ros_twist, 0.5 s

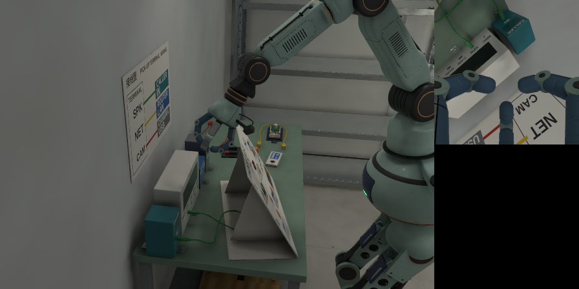R 579 283 278, 47 25 -85, 77 37 53, 30, tips 0 -23 133, 20 12 133, -20 11 133. Base. Camera 378 1297 797, 15 -89 -44, -99 -17 1

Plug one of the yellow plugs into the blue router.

twist: {linear: {x: -0.008, y: -0.236, z: 0.052}, angular: {x: -0.50, y: -0.16, z: 0.39}}
gripper: {position: 0.030}
thumb: {thumb_x: 0.000, thumb_y: 0.000, thumb_z: 0.000}
index: {index_x: 0.000, index_y: 0.000, index_z: 0.000}
middle: {middle_x: 0.000, middle_y: 0.000, middle_z: 0.000}
cmd_vel: {linear: {x: 0.000, y: 0.000}, angular: {z: 0.000}}
